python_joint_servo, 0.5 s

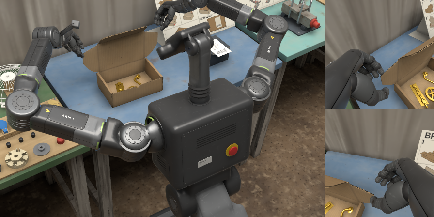R joints 114 52 -90 89 99 -52 49, 625 -182 225, 0 57 -82, 100 0 -1, 30, tips 15 24 125, 21 69 125, 4 69 125, -12 70 122, -27 72 109. L joints 121 54 -98 90 113 -51 25, 593 180 231, -8 -49 -87, -96 28 -7, 30, tips 15 -24 124, 21 -69 125, 4 -69 125, -12 -70 122, -27 -72 109. Torso joints 174. Base. Camera -693 582 1211, 62 -37 -69, -49 -87 3
right.servo_j([1.996, 0.911, -1.576, 1.547, 1.723, -0.908, 0.861])
right.gripper.move(0.030)
right.move_thumb(0.015, 0.024, 0.125)
right.move_index(0.021, 0.069, 0.125)
right.move_middle(0.004, 0.069, 0.125)
right.move_ring(-0.012, 0.070, 0.122)
right.move_little(-0.027, 0.072, 0.109)
left.servo_j([2.114, 0.941, -1.712, 1.570, 1.980, -0.884, 0.442])
left.gripper.move(0.030)
left.move_thumb(0.015, -0.024, 0.124)
left.move_index(0.021, -0.069, 0.125)
left.move_middle(0.004, -0.069, 0.125)
left.move_ring(-0.012, -0.070, 0.122)
left.move_little(-0.027, -0.072, 0.109)
torso.move(0.174)
base.move(0.000, 0.000, 0.000)

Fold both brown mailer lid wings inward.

right.servo_j([1.994, 0.911, -1.580, 1.552, 1.714, -0.903, 0.868])
right.move_middle(0.004, 0.070, 0.126)
right.move_little(-0.028, 0.072, 0.109)
left.servo_j([2.158, 0.886, -1.819, 1.555, 1.836, -0.794, 0.845])
left.move_middle(0.004, -0.070, 0.126)
left.move_ring(-0.012, -0.071, 0.122)
torso.move(0.175)
